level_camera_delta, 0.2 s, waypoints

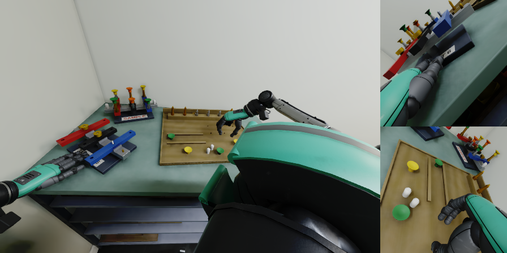R 218 364 477, -1 100 -1, -95 -1 31, 38, tips 15 21 124, 24 73 125, 7 74 125, -10 41 66, -21 39 60. L -383 471 247, 6 94 33, -25 33 -91, 29, tips 55 -104 74, 27 -144 97, 5 -152 104, -18 -145 97, -39 -120 88. Base. Head -55 31. Camera 1302, 6 58 81, 99 -11 0

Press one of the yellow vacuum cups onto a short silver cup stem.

R549511500500485499499t500500500i500500500m500500500r500500499l500500500 L499504499498500500497t500500500i500500500m500502501r500501501l499497496 B500500500
